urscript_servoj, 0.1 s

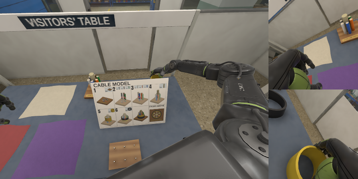R joints 75 60 -100 68 104 -30 -20, 570 -419 865, 0 -1 -100, 94 33 0, 96, tips 14 -12 123, 22 107 124, 4 100 125, -12 96 122, -28 97 106. L joints 74 83 -54 130 75 -82 47, 401 320 1121, -1 0 -100, -100 -1 1, 25, tips 15 -19 124, 15 -74 126, 7 -43 74, -10 -41 66, -21 -39 60. Torso joints 473. Base. Head -22 50. Camera 95 -29 1437, 59 -24 -77, -37 -93 0
servoj([1.3044, 1.0532, -1.7452, 1.1938, 1.8130, -0.5167, -0.3448]) # right
rq_move(0) # right
set_thumb([0.014, -0.012, 0.123]) # right
set_index([0.022, 0.107, 0.124]) # right
set_middle([0.004, 0.100, 0.125]) # right
set_ring([-0.012, 0.096, 0.122]) # right
set_little([-0.028, 0.097, 0.106]) # right
servoj([1.2992, 1.4428, -0.9356, 2.2748, 1.3114, -1.4379, 0.8282]) # left
rq_move(189) # left
set_thumb([0.015, -0.019, 0.124]) # left
set_index([0.015, -0.074, 0.126]) # left
set_middle([0.007, -0.043, 0.074]) # left
set_ring([-0.010, -0.041, 0.066]) # left
set_little([-0.021, -0.039, 0.060]) # left
set_torso([0.473])
set_base([0.000, 0.000, 0.0000])
set_head([-0.3831, 0.8721])

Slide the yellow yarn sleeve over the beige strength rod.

servoj([1.3270, 1.0663, -1.7450, 1.2141, 1.7960, -0.5356, -0.3241]) # right
rq_move(26) # right
set_thumb([0.015, 0.010, 0.127]) # right
set_index([0.021, 0.092, 0.128]) # right
set_middle([0.004, 0.097, 0.125]) # right
set_index([0.015, -0.075, 0.126]) # left
set_middle([0.007, -0.043, 0.075]) # left
set_little([-0.021, -0.039, 0.059]) # left
set_base([0.000, 0.000, 0.0002])
